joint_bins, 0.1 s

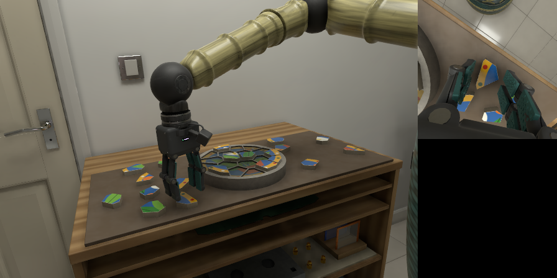R joints 106 10 73 108 102 72 91, 577 182 58, -1 -1 -100, -4 100 -1, 52. Torso joints 633. Base. Camera 74 440 343, 79 -53 -30, -57 -82 -7

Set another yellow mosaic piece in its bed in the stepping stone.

128 128 128 128 128 128 128 119 128 128 128 128
